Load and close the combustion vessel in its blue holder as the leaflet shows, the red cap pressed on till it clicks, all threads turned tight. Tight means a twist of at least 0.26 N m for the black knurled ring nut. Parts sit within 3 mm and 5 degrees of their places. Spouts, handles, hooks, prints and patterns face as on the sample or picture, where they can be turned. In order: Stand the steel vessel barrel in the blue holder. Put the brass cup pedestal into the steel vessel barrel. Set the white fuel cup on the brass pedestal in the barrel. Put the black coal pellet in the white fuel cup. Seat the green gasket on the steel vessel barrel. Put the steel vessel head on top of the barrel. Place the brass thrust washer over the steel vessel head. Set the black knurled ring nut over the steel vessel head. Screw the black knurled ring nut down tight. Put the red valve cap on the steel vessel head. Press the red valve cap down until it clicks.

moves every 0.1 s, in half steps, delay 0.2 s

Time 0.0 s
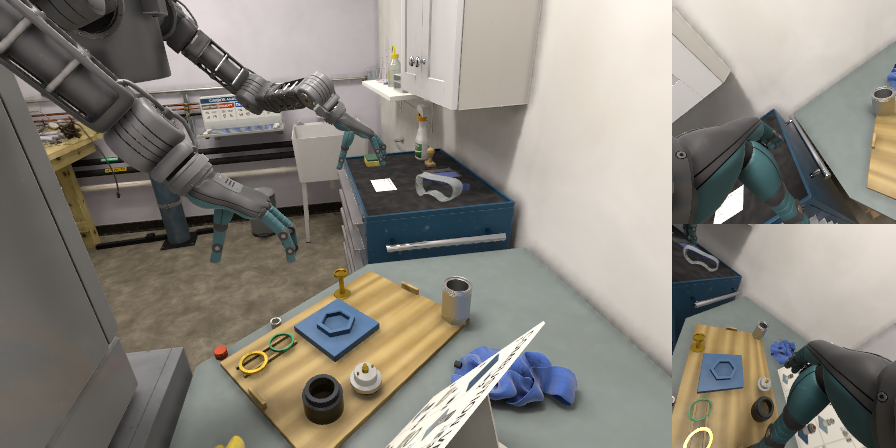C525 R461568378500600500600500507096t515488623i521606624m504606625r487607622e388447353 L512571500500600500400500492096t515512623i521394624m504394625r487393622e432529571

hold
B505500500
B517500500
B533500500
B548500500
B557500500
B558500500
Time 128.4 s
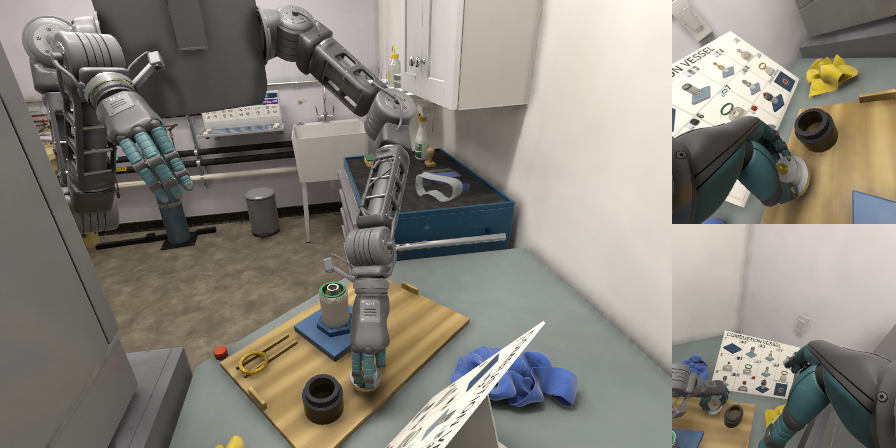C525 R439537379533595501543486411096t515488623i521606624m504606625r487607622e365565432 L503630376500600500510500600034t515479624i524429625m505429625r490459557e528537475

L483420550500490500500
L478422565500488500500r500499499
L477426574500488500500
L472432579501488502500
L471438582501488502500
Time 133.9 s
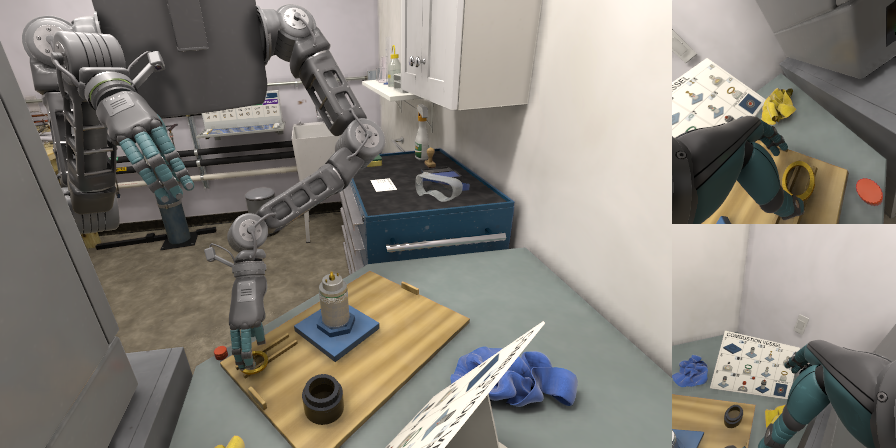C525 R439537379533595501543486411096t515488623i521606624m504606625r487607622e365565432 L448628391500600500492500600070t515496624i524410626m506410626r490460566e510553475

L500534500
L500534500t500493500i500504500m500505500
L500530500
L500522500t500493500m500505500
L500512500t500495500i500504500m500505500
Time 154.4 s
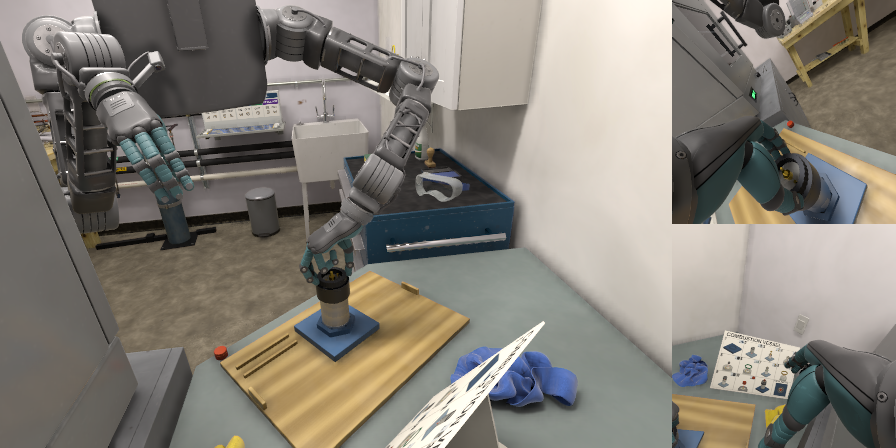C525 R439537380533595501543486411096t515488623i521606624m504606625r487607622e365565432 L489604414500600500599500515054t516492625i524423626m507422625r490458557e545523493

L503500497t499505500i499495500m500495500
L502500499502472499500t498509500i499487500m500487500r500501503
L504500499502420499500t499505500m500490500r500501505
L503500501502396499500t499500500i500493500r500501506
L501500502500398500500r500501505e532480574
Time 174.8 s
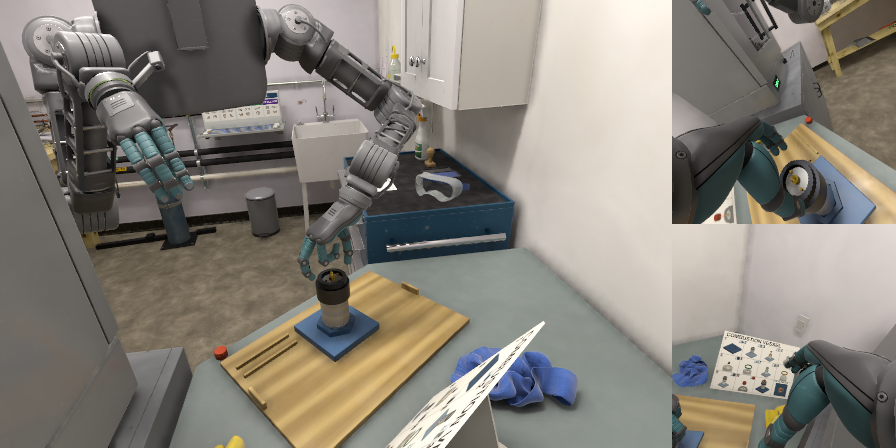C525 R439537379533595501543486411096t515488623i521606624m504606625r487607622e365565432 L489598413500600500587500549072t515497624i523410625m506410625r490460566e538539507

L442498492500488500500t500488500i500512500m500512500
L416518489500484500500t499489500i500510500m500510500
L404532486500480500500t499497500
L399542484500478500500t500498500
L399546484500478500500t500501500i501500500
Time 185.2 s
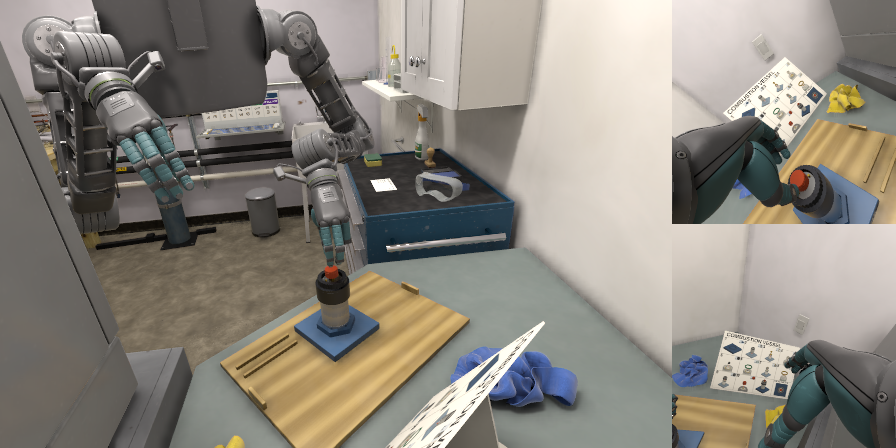C525 R439537379533595501543486411096t515488623i521606624m504606625r487607622e365565432 L490591414505599488473513595038t515480624i523427625m506427625r490459565e509560530

L501492502
L500498500497500499500e506496504
hold
hold
L500500500
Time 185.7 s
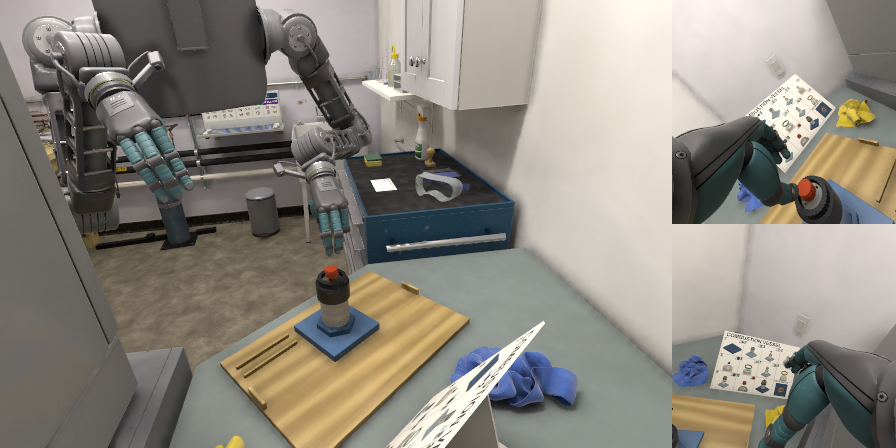C525 R439537379533595501543486411096t515488623i521606624m504606625r487607622e365565432 L490587415507597475473525593037t515479624i523427625m506427625r490460566e508559535

Lt504498501i501496500m500499501
Lt528484498i502478499m500489502r500501507
Lt548464486i503455491m500466504r499492534
Lt548445468i502445481m499438490r495451554
Lt522437456i501456478m498439481r493406533
Lt496448461m498459479r494403498
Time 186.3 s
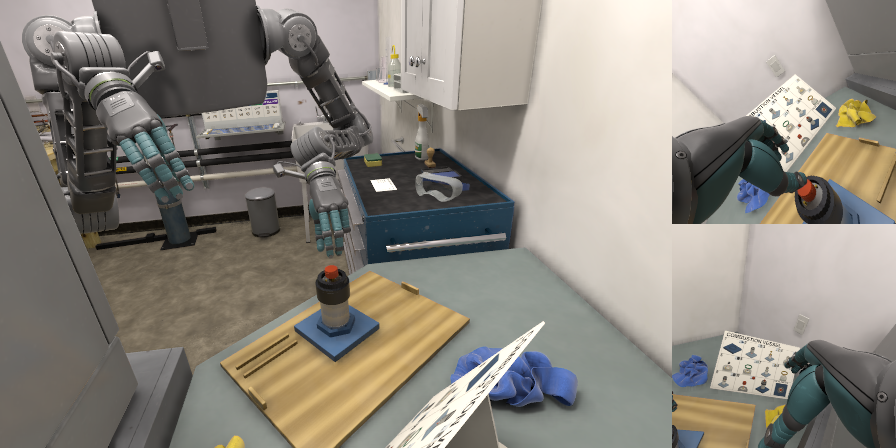C525 R439537379533595501543486411096t515488623i521606624m504606625r487607622e365565432 L490588415507597475474526593041t541466623i525406625m506415628r490461576e509558535

Lt486469477i500490491m499483488
Lt494490492i499500500m499496497
Lt496505505i494518515m499518511r500504503
Lt493521512i490552526m499571513r502549521
Lt482535512i492579520m501598480r505591503
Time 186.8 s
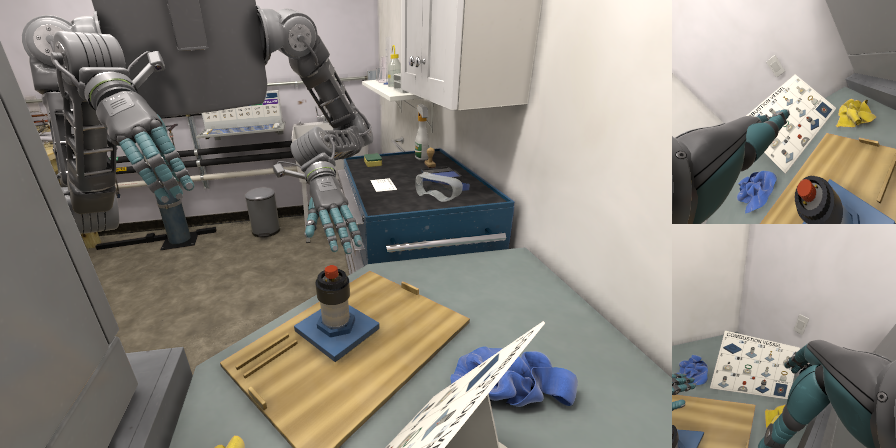C525 R439537379533595501543486411096t515488623i521606624m504606625r487607622e365565432 L490587415507597475474526593026t560398575i526362602m505353608r483357599e509558535

Lt470545502i496567509m502578458r507591464
Lt471537494m502536453r506556451
Lt480526495i501514498
Lt490513498i500504499
Lt497504499r500500494
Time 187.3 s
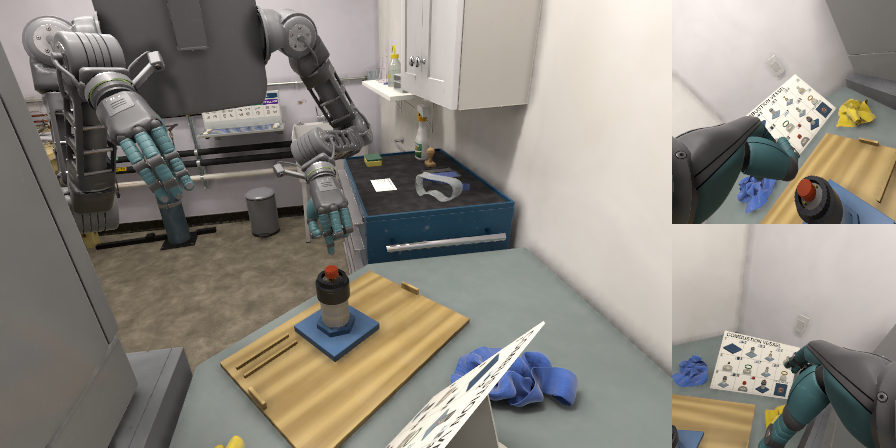C525 R439537379533595501543486411096t515488623i521606624m504606625r487607622e365565432 L490588415507597475474526593000t532443585i516443627m505454583r490458581e509558535

L500510500t498502499i500504499r500500495
L500526500t498501498i500504499
L500540500
L500546500
L500540500
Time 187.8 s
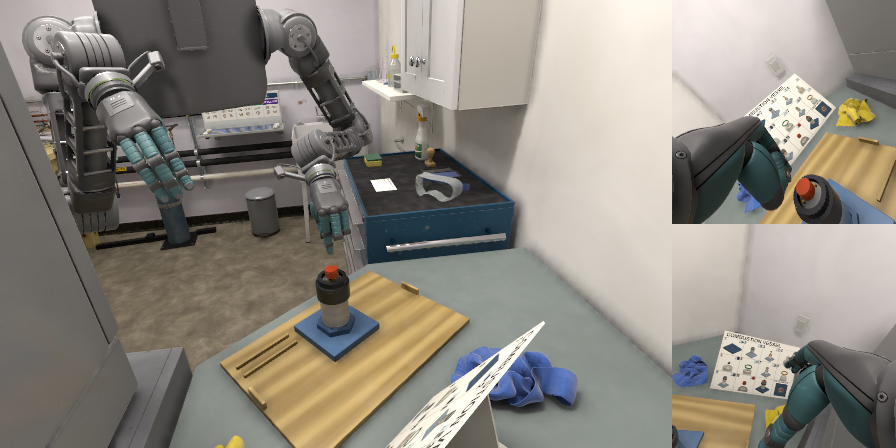C525 R439537379533595501543486411096t515488623i521606624m504606625r487607622e365565432 L490590415507597475474526593000t522456582i517450625m506456575r490460567e508558536

L499532503
L499526504
L498524507
L497532510
L496540512
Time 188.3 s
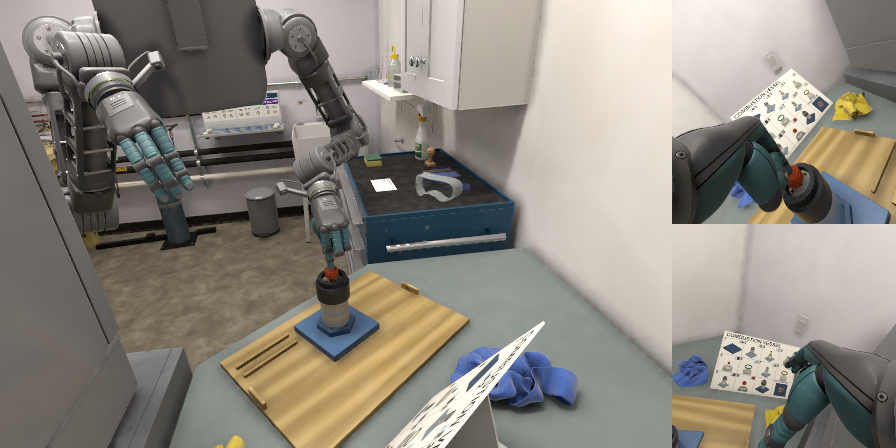C525 R439537379533595501543486411096t515488623i521606624m504606625r487607622e365565432 L490598415507596475474526593000t521456581i517452625m506456575r490460566e506559537

L498546513504498501500
L498552518
L496556518i501503499
hold
L498546513i501505498
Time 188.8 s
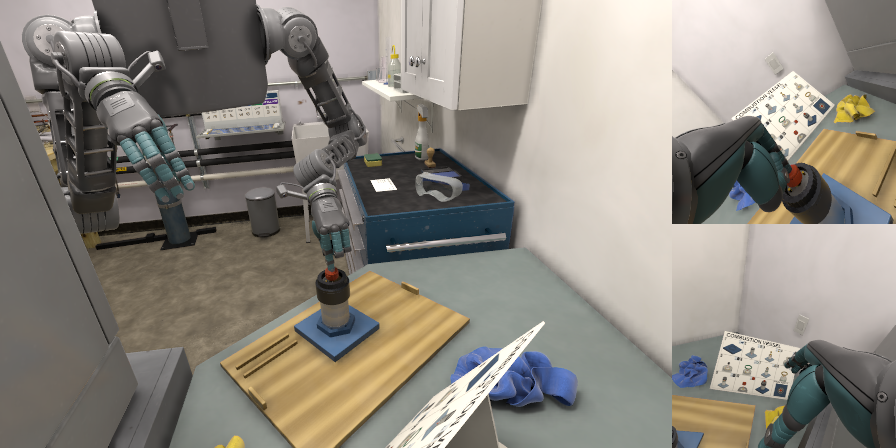C525 R440537379533594501543486411096t515488623i521606624m504606625r487607622e365565432 L490599414507596472474529592000t521456581i517450625m506456575r490460566e504559539

L499530509
L501506504e514500485
L502478499i502509497e521498482
L501452497i501509497
L501428496i500504499
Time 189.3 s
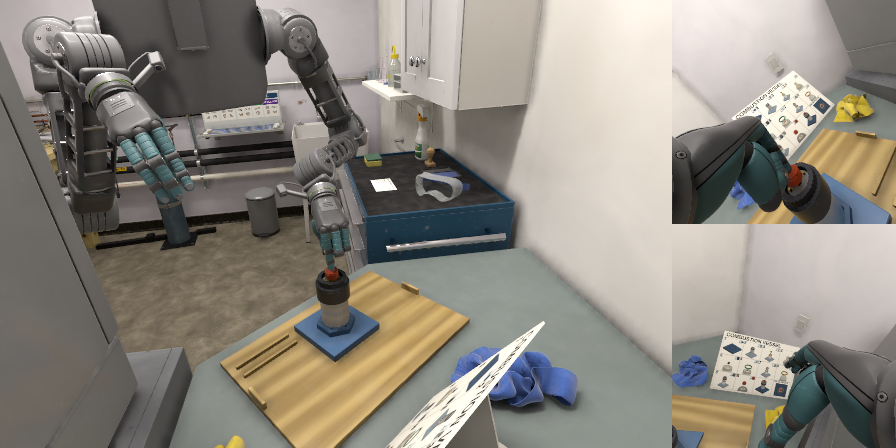C525 R439537379533595501543486411096t515488623i521606624m504606625r487607622e365565432 L490598415507596473473528592000t521456581i517450625m506456575r490460566e505559539

L501432497i499497501
L501448502
L500468500
hold
L500496500
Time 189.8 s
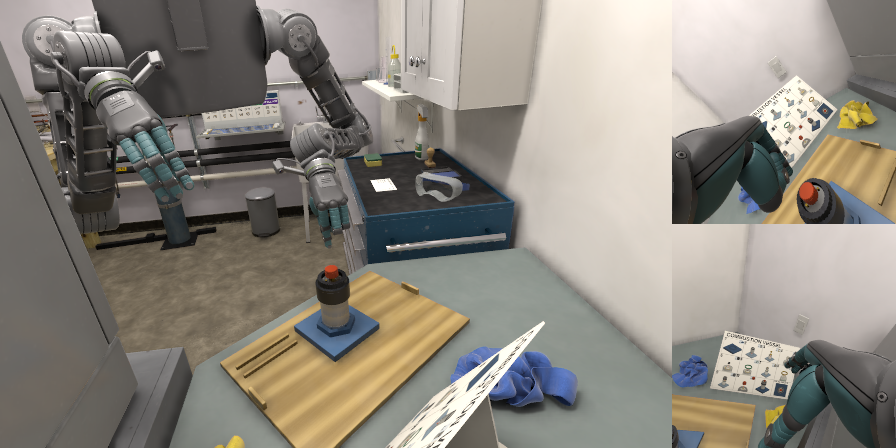C525 R439537379533595501543486411096t515488623i521606624m504606625r487607622e365565432 L490585415507597475473526593000t521456581i518455624m506456575r490460566e509558535

L500500500
hold
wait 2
L500514500
L500530500
L500544500
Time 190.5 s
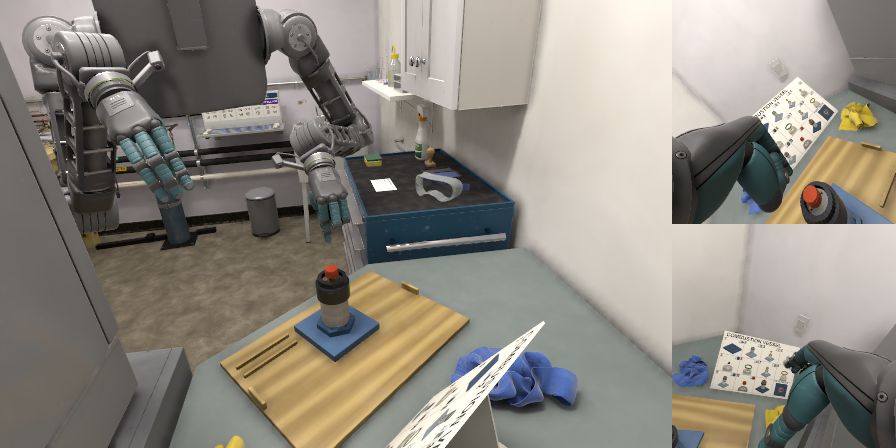C525 R439537379533595501543486411096t515488623i521606624m504606625r487607622e365565432 L490583415507597475473526593000t521456581i518455624m506456575r490460566e509558534

L500548500
L500548500
L498546501
L498536501
L498528501
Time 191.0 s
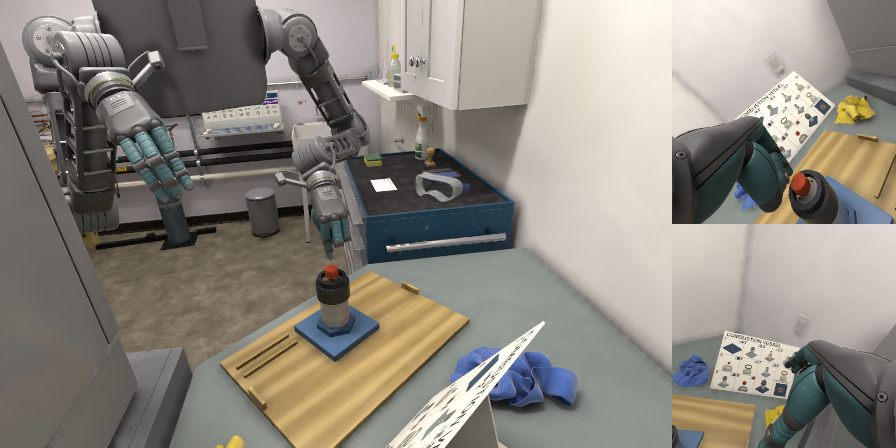C525 R439537379533595501543486411096t515488623i521606624m504606625r487607622e365565432 L490594415507597475473526593000t521456581i518455624m506456575r490460566e507559536

L499522504
L499520504
L499526509e502498506
L499530509i500498501
L499530511i500497501
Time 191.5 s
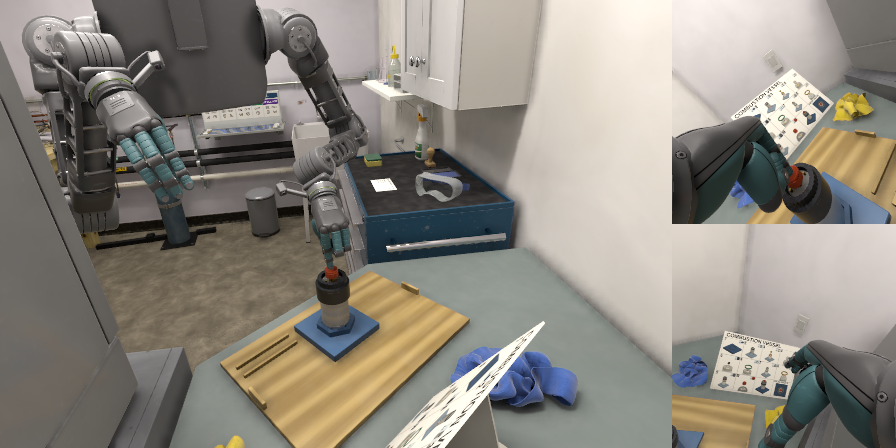C525 R439537379533595501543486411096t515488623i521606624m504606625r487607622e365565432 L490598414507596474473527592000t521456581i518455624m506456575r490460566e505559538

hold
Li499498501
Li499497501
Li499498501
hold
